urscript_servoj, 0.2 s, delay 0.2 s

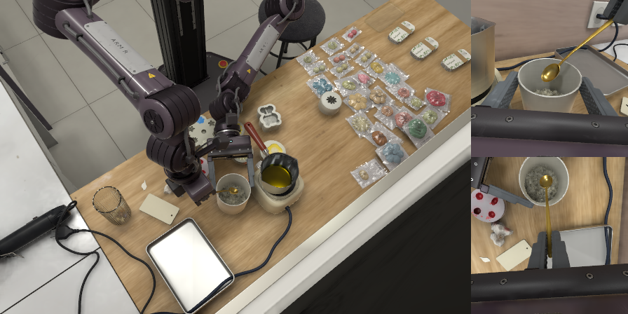R joints 119 46 -128 66 -71 30 -159, 612 -388 165, 16 15 -98, 99 -3 16, 6. L joints 50 -15 -88 53 28 -31 -128, 612 -299 80, 85 -51 -18, -51 -86 0, 84. Torso joints 610. Camera 854 -518 937, -32 29 -90, 60 80 4
servoj([2.0846, 0.8041, -2.2361, 1.1480, -1.2369, 0.5205, -2.7690]) # right
rq_move(241) # right
servoj([0.8787, -0.2682, -1.5339, 0.9234, 0.4803, -0.5352, -2.2373]) # left
rq_move(61) # left
set_torso([0.610])

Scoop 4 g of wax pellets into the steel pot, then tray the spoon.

servoj([2.0228, 0.6665, -2.2573, 1.2275, -1.2443, 0.2942, -2.6453]) # right
rq_move(254) # right
servoj([0.8788, -0.2730, -1.5351, 0.9169, 0.4807, -0.5336, -2.2372]) # left
rq_move(68) # left
